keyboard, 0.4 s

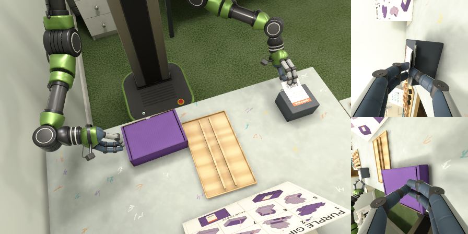R -269 840 341, 63 77 3, -75 62 -25, 0, tips 0 -6 145, 12 3 146, -12 3 146. L 410 888 621, 30 23 -93, -7 97 22, 0, tips 0 6 144, 12 -6 146, -12 -6 146. Base. Camera 974, -7 88 47, 100 8 0

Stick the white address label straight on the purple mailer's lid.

L> d2 r51 s20 i2 j1
